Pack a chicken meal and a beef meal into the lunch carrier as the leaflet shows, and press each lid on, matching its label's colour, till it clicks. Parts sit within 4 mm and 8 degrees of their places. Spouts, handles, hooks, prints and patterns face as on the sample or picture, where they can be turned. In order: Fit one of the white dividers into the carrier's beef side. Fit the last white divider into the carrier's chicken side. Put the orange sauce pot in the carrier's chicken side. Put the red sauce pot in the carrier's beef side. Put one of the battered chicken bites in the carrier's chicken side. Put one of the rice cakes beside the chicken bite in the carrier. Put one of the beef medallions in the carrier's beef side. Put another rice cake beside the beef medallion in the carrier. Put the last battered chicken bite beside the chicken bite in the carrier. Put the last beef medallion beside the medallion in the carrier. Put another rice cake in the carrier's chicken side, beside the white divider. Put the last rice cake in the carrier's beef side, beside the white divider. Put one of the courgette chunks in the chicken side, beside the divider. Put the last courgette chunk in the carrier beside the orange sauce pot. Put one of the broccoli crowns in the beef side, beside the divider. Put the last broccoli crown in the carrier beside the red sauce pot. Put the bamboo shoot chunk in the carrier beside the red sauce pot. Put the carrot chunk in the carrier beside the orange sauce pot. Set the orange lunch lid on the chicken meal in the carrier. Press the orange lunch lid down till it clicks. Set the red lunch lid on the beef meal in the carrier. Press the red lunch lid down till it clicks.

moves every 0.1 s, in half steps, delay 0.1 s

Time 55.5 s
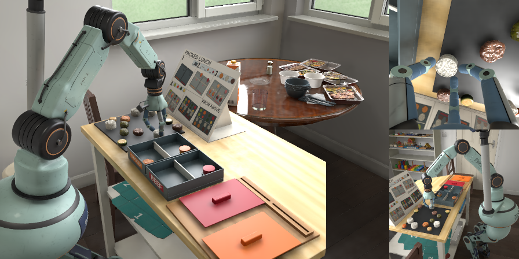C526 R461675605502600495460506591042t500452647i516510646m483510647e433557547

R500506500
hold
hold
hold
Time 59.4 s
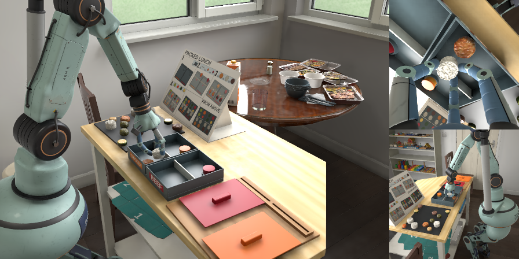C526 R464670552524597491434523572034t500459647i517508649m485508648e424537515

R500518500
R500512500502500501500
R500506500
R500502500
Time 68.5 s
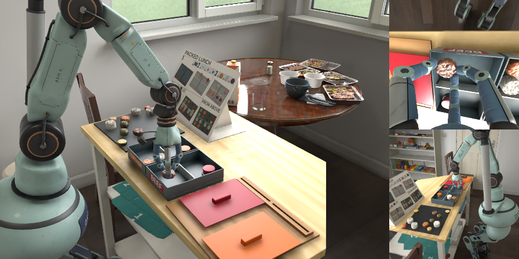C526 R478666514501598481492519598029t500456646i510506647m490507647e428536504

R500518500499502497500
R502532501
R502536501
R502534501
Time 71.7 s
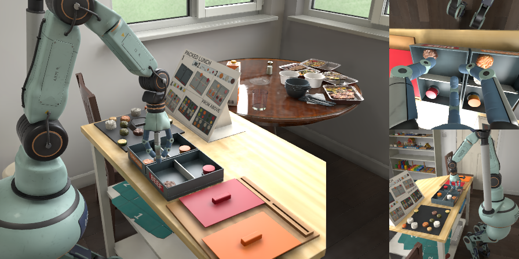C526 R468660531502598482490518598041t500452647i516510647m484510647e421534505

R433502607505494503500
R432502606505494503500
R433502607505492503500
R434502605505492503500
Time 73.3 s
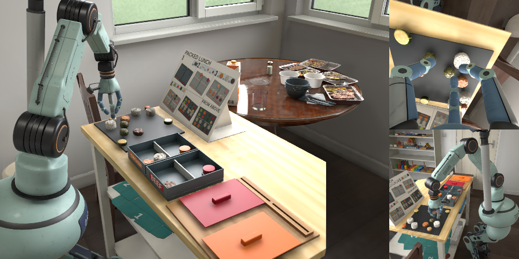C526 R411663622502600493469507595041t500452647i516510647m484510647e411553553

R491530518
R498510506503498499500
hold
hold
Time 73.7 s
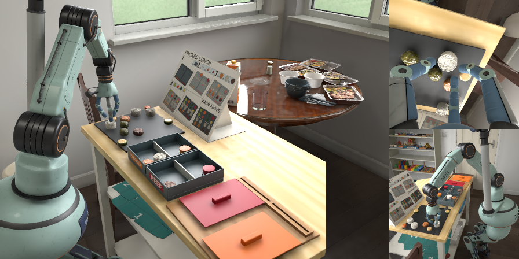C526 R408670628502600495467506594041t500452647i516510647m484510647e409558559

R499514497
R499528497
R501530498
R500524500
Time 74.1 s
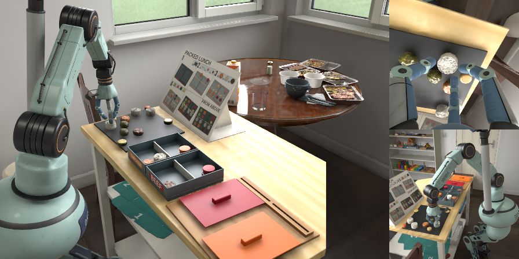C526 R408673627502600495467505594041t500452647i516510647m484510647e409559560

R501518498
R500512500
hold
R500500500
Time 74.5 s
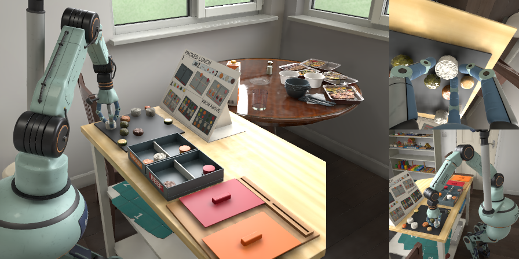C526 R408677627502600495467505594041t500452647i516510647m484510647e410561561

hold
hold
Rt500507500i498498500m502498500
hold
Rt500507500
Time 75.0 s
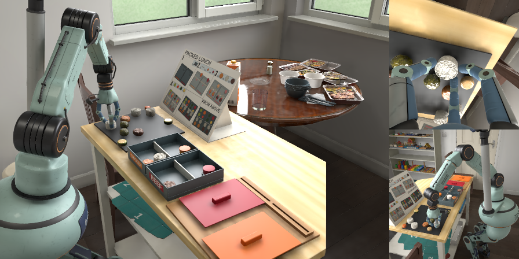C526 R408677627502600495467505594038t500455647i516509647m485509647e410561561

Rt500507499i498499500m502498500
hold
Ri498498500m502498500
hold
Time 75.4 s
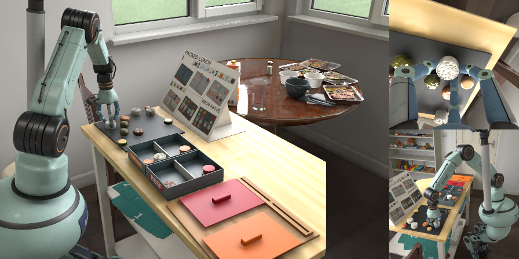C526 R408677627502600495467505594036t500458647i515510647m485509648e410561561

Rt500505500i499497500m501497500
Ri499496500m501496500
hold
hold
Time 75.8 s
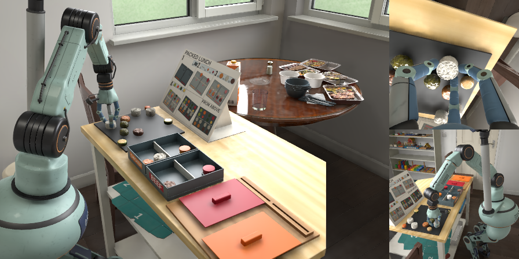C526 R408677627502600495467505594035t500458647i515508648m485509649e410561561

hold
R500488500
R500470500
R503446495500498500500i494498498m506498498
R510430485498496499500t500504500m507499498
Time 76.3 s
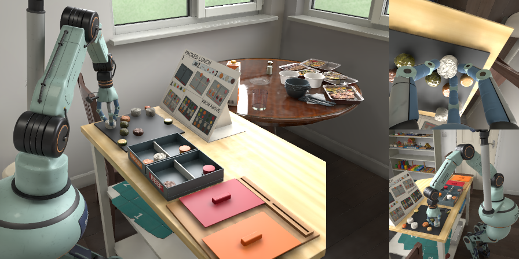C526 R408674627502600495467505594033t500460647i515507648m485507649e409559560

R530434457499494497500i493499497m507500497
R550448430499494497500i494498497m507499497
R562470411498492496500t500504499i495497497m505497497
R565490406498492496500i498497499m501498499
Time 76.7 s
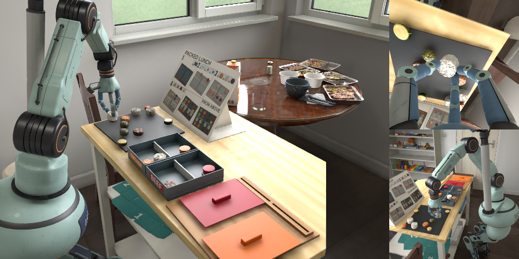C526 R414660618504600495464506593024t500463647i509507646m492508646e412549548

R569500404497492493500i502499501m498499501
R554502423499492494500i502500501m497500501
R527500462i502501501
R507500493
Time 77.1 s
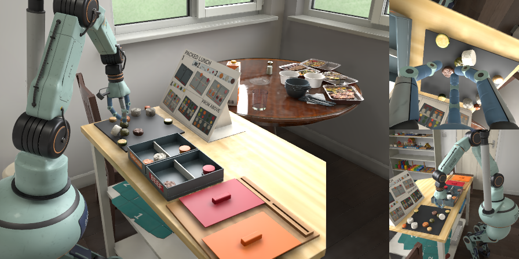C526 R428659599507600495458507590021t500465646i509505646m491506646e416542534

hold
R500500500500500500500
R497502501500496500500
R488510507499488502500
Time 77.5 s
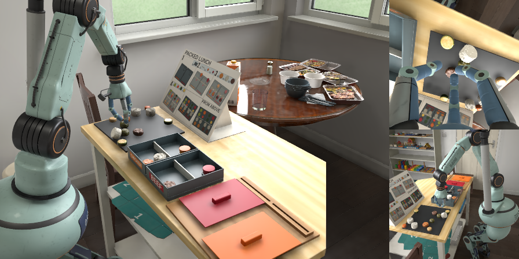C526 R429659598507600495457507590023t500465646i510506646m490506646e416541534

R477520514500478504500
R463532521500472504500
R455542526500470504500
R455540526500470504500
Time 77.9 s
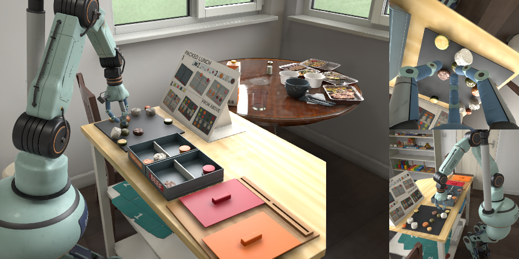C526 R424663600506600496445507583023t500465646i510506646m490506646e416543538

R465532520500476504500
R482516510501488503500
R494504501
hold
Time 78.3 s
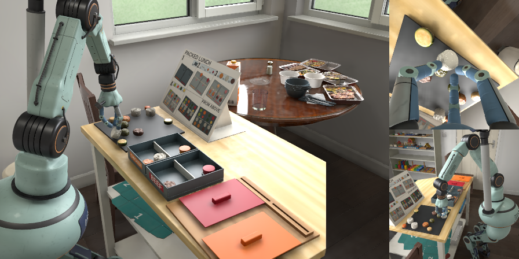C526 R417670605504600496431506572023t500465646i510506646m490506646e414547544

hold
Rt500488500i508505500m492505500
hold
hold
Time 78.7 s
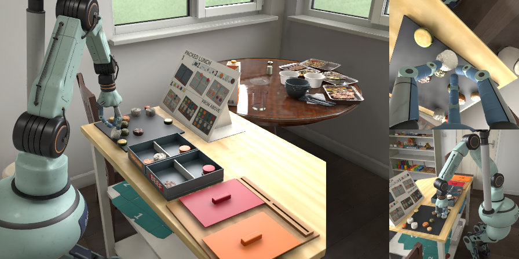C526 R416670604504600496431505572027t500462647i511507646m489507646e414547544

hold
hold
hold
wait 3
R502514497
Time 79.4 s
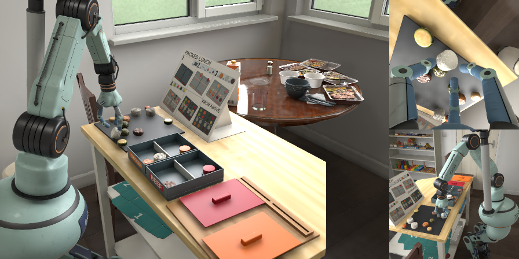C526 R417670604504600496431505572043t500453646i518511647m482511646e414547544

R502526494
R500528496
R499524497
R501518498
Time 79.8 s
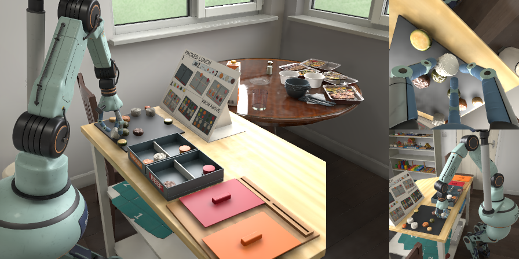C526 R417675604503600496431505572043t500453646i518511647m482511646e415548546

R500512500
hold
hold
hold
Rt500506500i498498500m502498500
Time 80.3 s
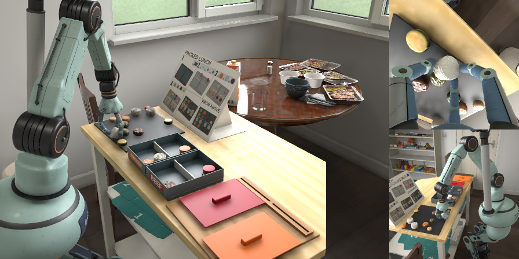C526 R417677604504600496431505572043t500453646i518511647m482511646e415550548

hold
Rt500506500
Rt500506500i498498500m502499500
Rt500506500m502499500
